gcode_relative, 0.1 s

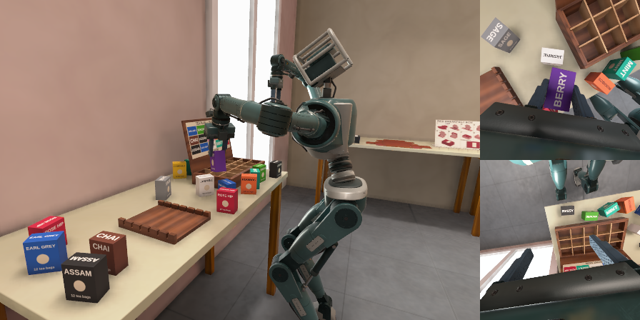R 298 -187 400, 0 0 -100, 0 100 0, 110. L 411 299 198, 22 -23 -95, -71 -70 1, 43. Base. Camera -45 1246 405, 34 -91 -22, -93 -36 2

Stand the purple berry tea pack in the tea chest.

T2 G91 G1 X2.6 Y-23.7 Z0.7 A-0.3 B0.1 C-1.9 S41.8
